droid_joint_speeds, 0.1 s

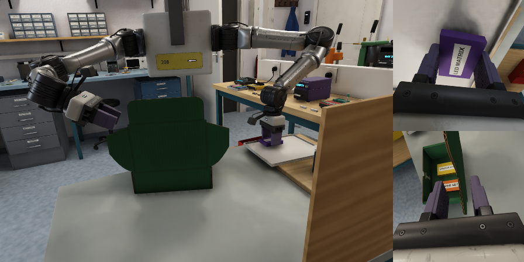R joints 72 41 -77 75 134 -63 -75, 612 -160 242, -4 86 -50, 100 4 -2, 36. L joints 80 71 -120 123 63 -60 -13, 342 356 48, 0 0 -100, -96 -28 0, 54. Torso joints 337. Camera 1248 67 429, -94 -1 -34, 1 100 -5

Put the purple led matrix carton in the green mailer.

[0.01, 0.00, 0.00, -0.01, 0.00, -0.01, 0.00, 0.62, 0.24, 0.10, 0.21, 0.24, 0.29, -0.36, 0.12, 0.47, -0.001]
